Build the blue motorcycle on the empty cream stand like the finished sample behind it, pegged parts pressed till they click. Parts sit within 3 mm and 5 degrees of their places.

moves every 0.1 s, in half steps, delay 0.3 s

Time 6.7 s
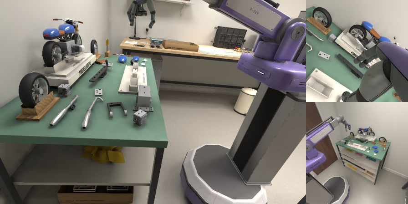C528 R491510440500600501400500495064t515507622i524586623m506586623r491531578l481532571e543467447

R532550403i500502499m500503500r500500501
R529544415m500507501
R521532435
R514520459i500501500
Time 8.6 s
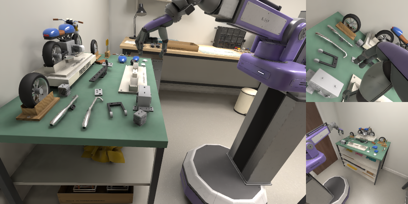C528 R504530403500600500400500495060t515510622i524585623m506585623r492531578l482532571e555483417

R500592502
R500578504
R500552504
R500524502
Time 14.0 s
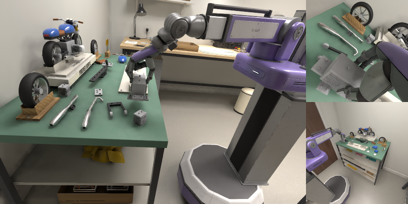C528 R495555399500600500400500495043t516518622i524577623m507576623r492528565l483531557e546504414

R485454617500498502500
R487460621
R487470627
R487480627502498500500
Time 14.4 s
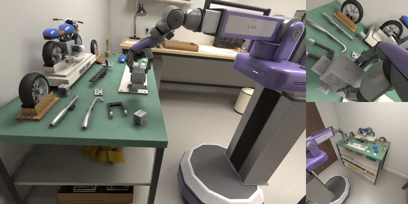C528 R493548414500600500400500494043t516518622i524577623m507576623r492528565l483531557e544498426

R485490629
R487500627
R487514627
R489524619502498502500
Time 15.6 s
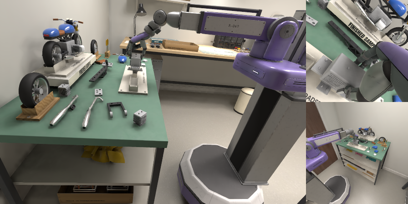C528 R485552476499600501400499492043t516518622i524577623m507576623r492528565l483531557e537502477

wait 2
R502498498
hold
Rt501521495i499495499m499484495r499501498l501500499
hold
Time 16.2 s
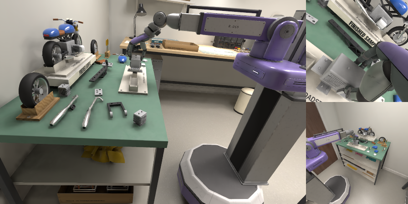C528 R485553476499600501400499492043t516518622i524577623m507576623r492528565l483531557e537503477

hold
hold
R502498502502500498500
R500498504504500496500
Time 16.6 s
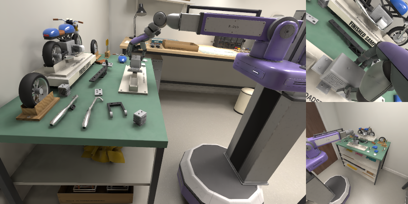C528 R485553476499600501400499492043t516518622i523577623m506576623r492529564l483531556e537503477

R500502502504500498500
R500504500
R502506500
R502506502
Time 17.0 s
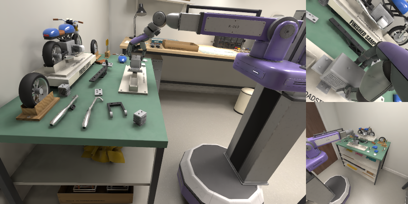C528 R485554476500600503400501492043t516518622i523577623m506576623r492529564l483531556e537502476

R502506502
R502506502
hold
R502500500
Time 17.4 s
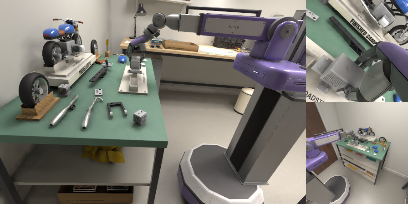C528 R485555476500600503400501492043t516518622i523577623m506576623r492529564l483531556e537504476

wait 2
Rt500510498i500498500m500492498r500500499
Rt501500500i501500500m501500500r500500501l501500500
Rt500499500i500501500m500501500r499500500l499500500
Rr499500500l499500500
Rt500499500i499501500m500501500r500500499l500500501
Rt500499500i500501500m500501500l501500500
Rt500495500i500505500m500505500r501500500l501500501
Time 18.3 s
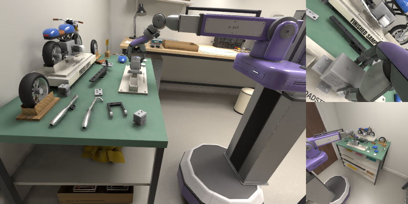C528 R485556476500600503400501492047t516517622i523578623m506578623r491529565l482531556e537504476

R500500502t499495500i500505500m500506500r500500505l501500505
Rt499496500i500504500r499501510l500501509
Rt499499500i500501500m500502499l500500507
R502488500l499501508
R504472500m500499500r500501503l500501506
R504462500500504500500i501499500r500501503l500502506
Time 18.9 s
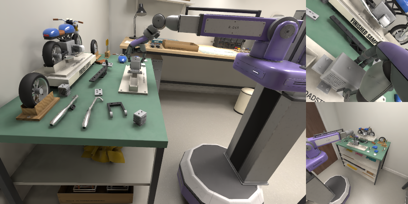C528 R484556476500600503400501492057t515512622i523583623m506583623r492529569l483530560e536505476

R506464500500514500500r500501503l500501502
R508472500498522500500l500501502
R514480499498528498500l500500502
R518488497498532498500
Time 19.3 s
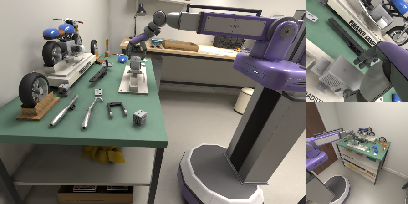C528 R485552476500600503400501493056t515512622i523583623m506583623r491530576l482532568e537501476

R520490493500536500500
R522494491500536502500
R522498489498538502500
R520506491498534500500
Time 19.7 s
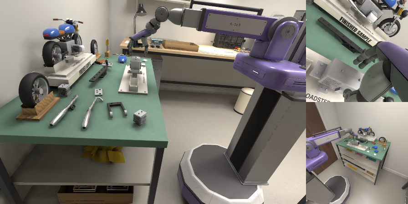C528 R487548476502600502401502512056t515512622i524583623m506583623r491531578l482532570e539497472

R514510491498528500500
R510516494498520500500
R506522498
R502524500
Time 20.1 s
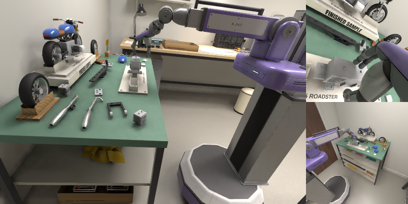C528 R491548474501600500407501537056t515512622i524583623m506583623r491531579l482532570e543497465

R500522500
R502524500
R502530500
R502532500
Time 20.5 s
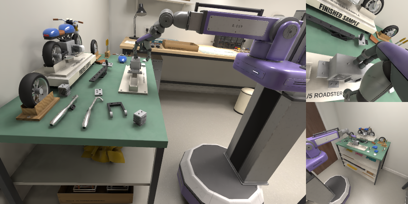C528 R492551473501600500411501545055t515512622i524583623m506582623r491531579l482532570e544500462

hold
Ri499499500
R500530500496500492500m500500503
hold
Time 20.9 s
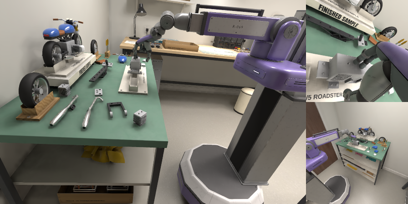C528 R492552473498600501411497545056t515512622i524583623m506583621r491531579l482532570e544502462

hold
R500512502
R500494500i499498501m501500504
R498478496i500499500
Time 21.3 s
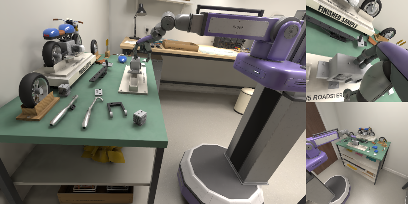C528 R492552473496600502411496545056t515512622i524583623m506583621r491531579l482532570e545503461

R495464486496496496500t500501500i500497500m500498501
R488460460500492504500t500505500i501494499m500495498
R481468433502488510500t500508500i500491500m500492498
R474482403505484516500t500511500i500490500m500490498
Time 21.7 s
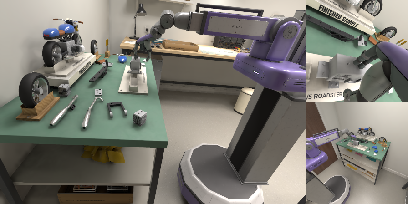C528 R492550472499600501411499545055t515512622i523582623m507583625r491531579l482532570e544500461

R469494385505480520500i500496500m500493499
R469506377507478522500t500506500i500496500m500494500
R471514375507476524500t500504500
R471524375507474524500t500500499i500495499m500496499r500500499l501500500
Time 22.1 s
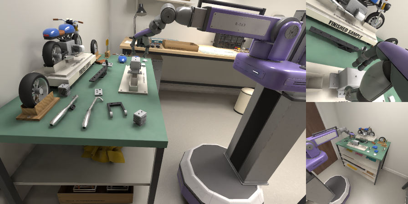C528 R488544459493600502408493538040t515519622i523573623m507575623r491531579l482532570e544497452

R471528375507474526500t500499500i500499500m500499500l500501500
R471532379507474526500t500501500m500499500
R473534379507474526500t501510498i500497500m500496499r500500497l501500499
R473536381507474524500t500501500i500501500m500501500r500500499l500500501
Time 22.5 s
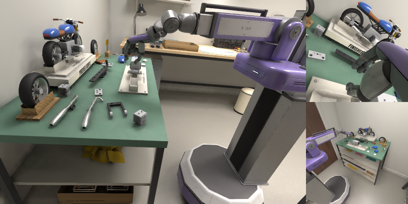C528 R481547433477597506405476521029t515525622i523569623m506569623r491531579l482532570e545503434

R473538381507474524500t500500501i500501500m500501500
R471542381505476522500t499496501r500500501
R471544383505480518500
R474542393505482516500
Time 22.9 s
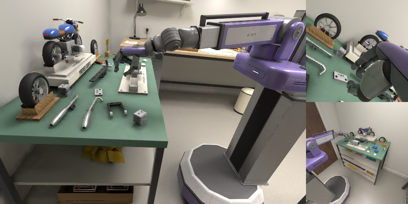C528 R475553408459591506409459502022t516530621i524567623m506567622r491531577l482532569e544515417

R476536407503484514500
R481528431502488510500
R488520456502494506500
R495510478500496504500
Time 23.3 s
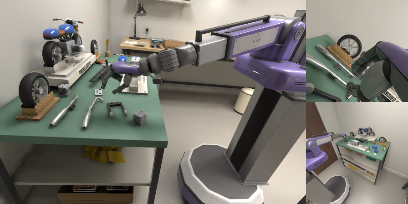C528 R469562384447585503416448487028t515526622i524569623m507569623r491531578l481532571e540528401

hold
hold
hold
hold
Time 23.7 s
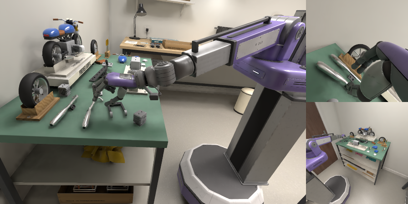C528 R466567372442582501419444482028t515526622i524569623m507569623r491531578l481532571e537534393

hold
hold
R500496504
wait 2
R502498502
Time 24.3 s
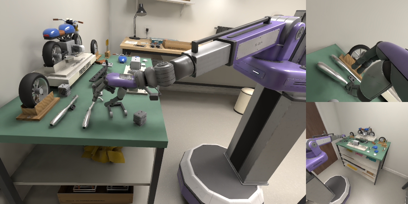C528 R466567372442582500420443482028t515526622i524569623m507569623r491531578l481532571e537534393

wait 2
R486514493
R471530483
R463540479500502500500
R463542481
R472534489
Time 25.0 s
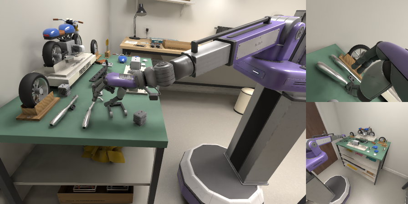C528 R465568372442582500420443482028t515526622i524569623m506569623r491531578l481532571e536535393

R480524499t500502500m500499500
R490514504t500505500i500496500m500496500
R496506502t500505500
R500502502t500504500i500496500m500496500
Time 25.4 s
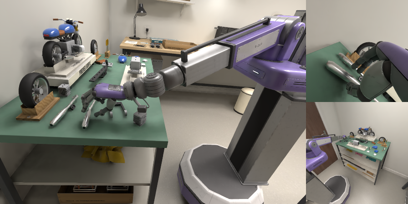C528 R457576368442582501419443482028t515526622i524569623m507569623r491531578l481532571e529543388

Rt500503500i500496500m500496500
Rt500503500i500496500m500496500
Rt500503500i500496499m500496500
Rt500503500i501500500m500495500
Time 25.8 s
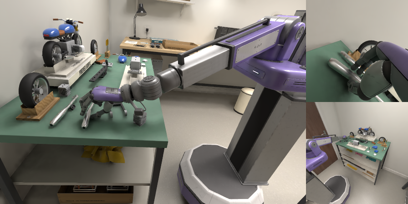C528 R456578368442582501419443482019t515531622i524566623m506565623r491531578l481532571e527545388

Rt501505498i500497499m500497499r500500498l501500499
Rt501512495i499493499m499494497r500499496l502499497
Rt502518492i498490497m499491495l502499496
Rt502517493r500499496l502499496
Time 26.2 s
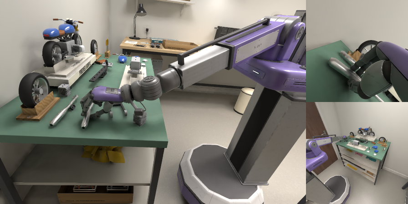C528 R456579368442582501420443482014t515533622i524563623m507562623r491531578l481532571e527545388

Ri498490498m500490496r500499496l502500496
Rr500499496l502500496
Rr500499496l501499496
Rr500499496l501499496
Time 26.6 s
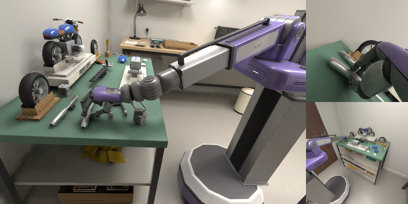C528 R456579368442582501420443482011t515535621i524562622m506561622r491531575l483531567e527545388

R500488504
R502470508500500498500t502517493m499491496r500499496l500500497
R503454528502504492500
R504444558505510484500r500499496
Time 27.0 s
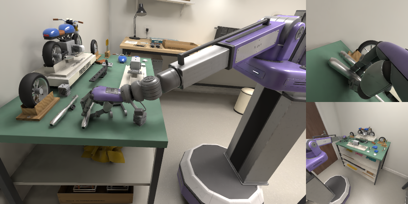C528 R456578368442582501420443482011t515535621i523561623m507561623r492529571l484530562e527545388

R507444586507516476500r500500496l500501499
R508450606509518470500
R509460616511520464500
R509466620512522459500r500500497l501500500
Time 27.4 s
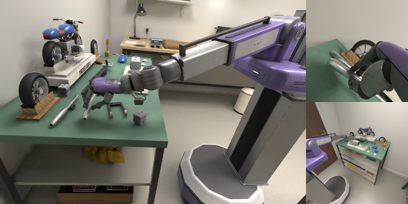C528 R456571374447585504416448484011t515535621i523561623m507560623r492528568l483530558e527535392

R509472620514524455500
R507476622514524453500
R507480626514524453500
R507484626514524453500
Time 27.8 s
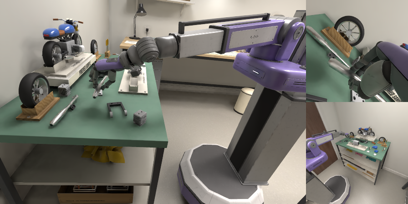C528 R458563397471594516404471494011t515535621i523561623m507560623r492528565l483531557e522519404

R507486626514522457500
R507488628512520459500
R509490622511518466500
R509494612509516472500
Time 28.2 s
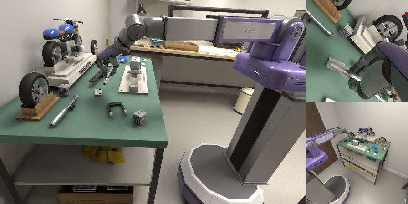C528 R460559423506596528400503509011t515535621i523561623m507560623r492528565l483531556e510507417

R508496590509512478500
R505496566507508484500
R504496540
R503498518502502496500
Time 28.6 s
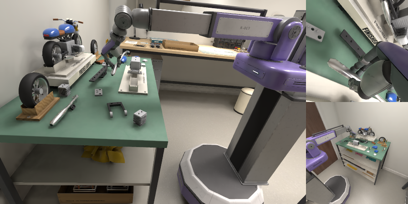C528 R463557447532589531406526522011t515535621i523561623m507560623r492528565l483531556e498503433

R502498506
hold
hold
B501502500
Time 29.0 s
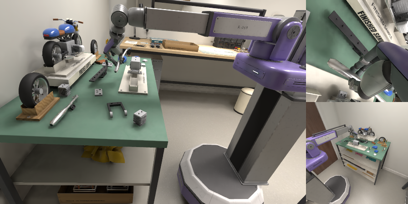C528 R464557456540585533409533526011t515535621i523561623m507560623r492528565l483531556e494503439

B503508500
B505518500
B508527500
B511535500
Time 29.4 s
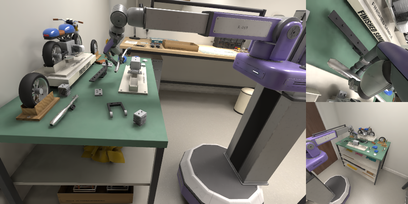C528 R463557456541585533409533526011t515535621i523561623m507560623r492528565l483531556e494503439

B513543500
B515550500
B517556500
B518560500
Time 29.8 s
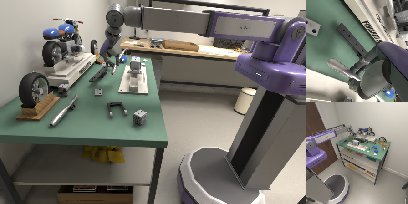C528 R461557445541585533409533526011t515535621i523561623m507560623r492528565l483531556e491503428

B519563500
B520565500
B521566501
B520564501
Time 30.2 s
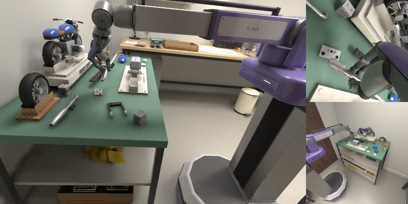C528 R455557421541585533409533526011t515535621i523561623m507560623r492528565l483531556e486503404

B519562500
B517558500
B516553500
B514547500
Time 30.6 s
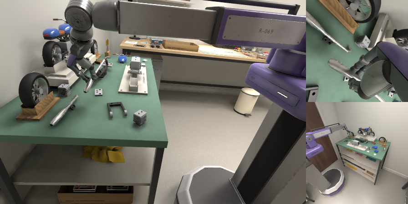C528 R448557392541585533409533526011t515535621i523561623m507560623r492528565l483531556e479503374

B513541500
B510532500
B507523500
B504514500
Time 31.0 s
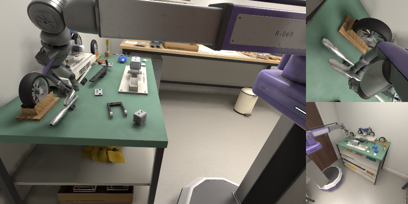C528 R443557368541585533409533526011t515535621i523561623m507560623r492528565l483531556e473503351

B502506500
hold
hold
hold
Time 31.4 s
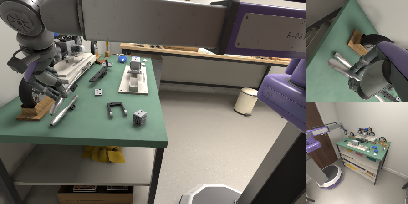C528 R440557357541585533409533526011t515535621i523561623m507560623r492528565l483531556e471502340

R504500502498500498500
R512506512492496490500
R525512525481490481500
R538522537471486469500
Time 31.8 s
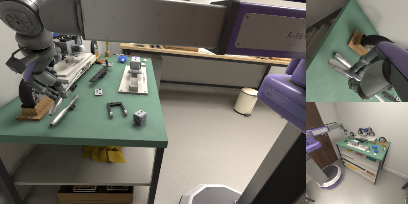C528 R440557356541585533409533526011t515535621i523561623m507560623r492528565l483531556e470503339

R548532544462482461500
R550538546458480458500i499492498m499490495
R548542542458482458500
R537540535467486465500
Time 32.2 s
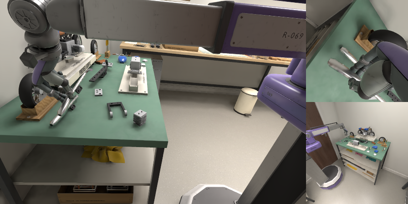C528 R445560360550583526414548516011t515535621i523561623m507560623r492528565l483531556e469503348

R527540525475490473500
R514538511487494485500
R506538506
R502532500
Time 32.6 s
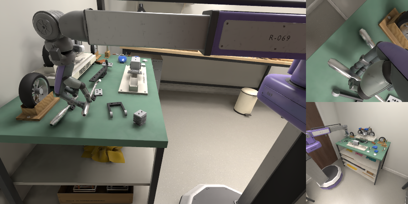C528 R455568368570571513430571490011t515535621i523561623m506560622r492528565l483531556e464511367

R502522500
R502512500
hold
hold
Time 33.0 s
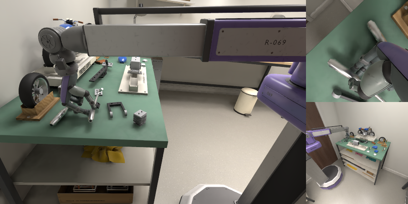C528 R456576370574566511436575484011t515535621i523561623m506560622r492528565l483531556e461519371

hold
hold
hold
R502498500
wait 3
Rt501509497i499496499m500495498r500500499
Rt501500500i500501500m500501500r500500501l501500500
